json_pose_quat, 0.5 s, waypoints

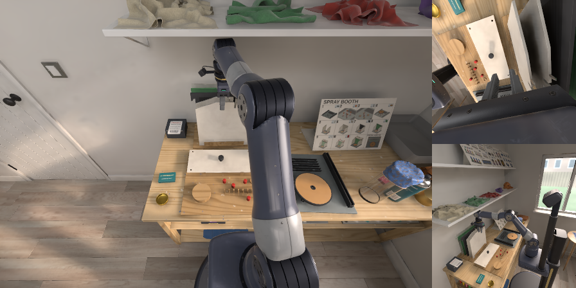R 637 127 345, -1 0 -100, 100 2 -1, 26. Base. Head 0 49. Camera 20 154 786, 66 0 -75, 0 -100 0
{"arm": {"position": [0.637, 0.127, 0.345], "rotation": [0.005, -0.699, -0.715, 0.002], "gripper": 0.026}, "base": [0.000, 0.000, 0.000], "head": [0.001, 0.850]}

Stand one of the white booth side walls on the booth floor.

{"arm": {"position": [0.694, 0.129, 0.313], "rotation": [0.002, -0.699, -0.715, 0.000]}}
